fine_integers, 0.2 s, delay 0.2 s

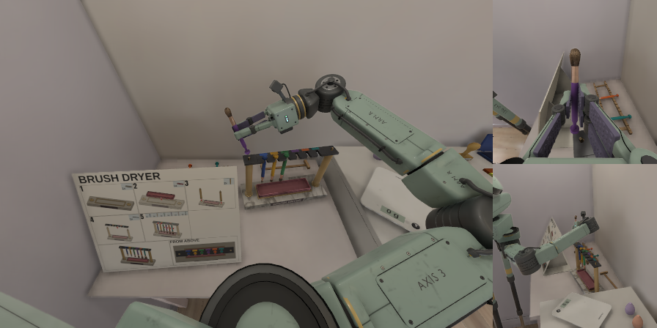R 596 145 305, -42 83 -36, 90 36 -23, 10. Base. Camera 234 23 563, 68 20 -71, 28 -96 0
59585,14515,30542,-12371,-15434,-5587,1017,0,0,0

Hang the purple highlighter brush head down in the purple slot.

57328,6157,31194,-15543,-7456,-2753,654,-2,8,3
